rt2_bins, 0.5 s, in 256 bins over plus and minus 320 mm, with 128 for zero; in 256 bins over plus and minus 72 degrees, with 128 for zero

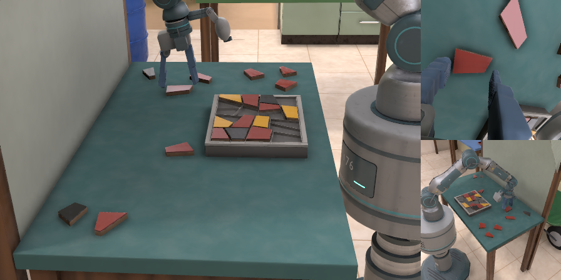R 431 -424 41, -19 8 -98, -93 31 20, 73. Base. Camera 870 1006 604, -29 -85 -45, -94 33 -2

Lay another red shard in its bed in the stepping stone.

0 128 127 126 128 127 127 47 128 128 128
